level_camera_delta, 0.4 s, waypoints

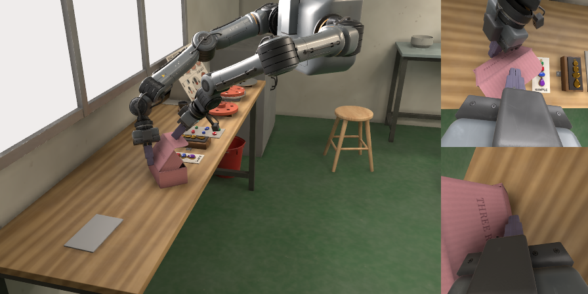R -265 698 1378, 17 87 -47, -94 0 -35, 0. L -168 605 1416, -60 76 23, 37 0 93, 0. Base. Camera 767, 0 42 91, 100 1 0

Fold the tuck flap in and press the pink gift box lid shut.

R500501501500500500504 L501501502501500501505
